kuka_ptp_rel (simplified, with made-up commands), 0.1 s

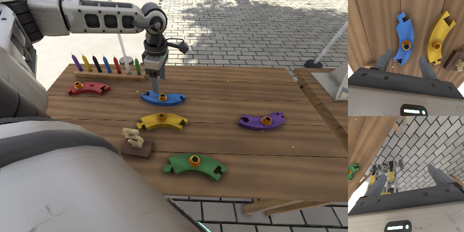R joints -6 104 30 121 -65 103 -142, 306 -351 287, 0 0 -100, 0 -100 0, 110. L joints 94 70 -102 104 -90 82 -32, 416 354 100, 0 0 -100, -91 -42 0, 72. Torso joints 391. Base. Head 37 52. Camera 100 46 457, 49 38 -78, 61 -80 0

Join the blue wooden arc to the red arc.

L: PTP_REL {A1 -0.91, A2 -0.10, A3 -0.33, A4 -0.19, A5 -0.56, A6 -1.01, A7 0.34}
